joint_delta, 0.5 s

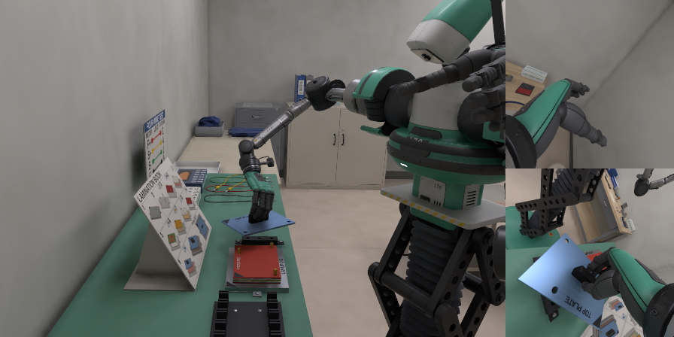R joints 67 96 -101 96 -42 62 47, 293 -423 116, 25 10 -96, -21 98 5, 12, tips 15 33 124, 21 61 125, 4 61 125, -13 60 121, -28 58 110. L joints 40 24 11 128 1 -92 87, 507 375 585, 93 -21 -29, -25 -97 -8, 96, tips 15 12 123, 21 -106 124, 4 -106 125, -13 -107 122, -28 -104 102. Torso joints 425. Base. Camera 912 710 623, -45 -85 -26, -89 46 2

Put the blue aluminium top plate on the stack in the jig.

R512338541460422595487488t498526489i499484494m500493497r500496499 L499500501501501500500500 B500500500
